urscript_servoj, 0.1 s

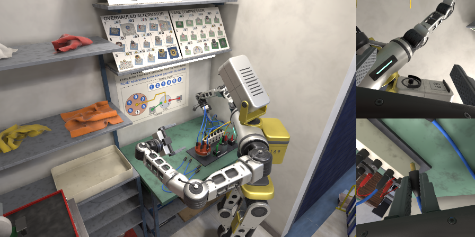R joints 64 87 -104 49 -59 99 -52, 162 -610 112, -40 49 -77, -2 -85 -53, 14. L joints 83 33 -76 77 -15 92 -130, 388 37 413, -69 -71 -13, 41 -53 74, 110. Torso joints 475. Base. Camera 342 911 1043, 4 -86 -52, -100 -5 -1
servoj([1.1171, 1.5199, -1.8125, 0.8570, -1.0273, 1.7310, -0.9068]) # right
rq_move(224) # right
servoj([1.4464, 0.5732, -1.3309, 1.3508, -0.2649, 1.6000, -2.2752]) # left
rq_move(0) # left
set_torso([0.475])
set_base([0.000, 0.000, 0.0000])

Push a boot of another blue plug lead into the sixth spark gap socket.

servoj([1.0849, 1.5061, -1.8244, 0.7913, -0.9857, 1.7837, -0.7020]) # right
rq_move(255) # right
set_base([0.000, 0.000, 0.0001])
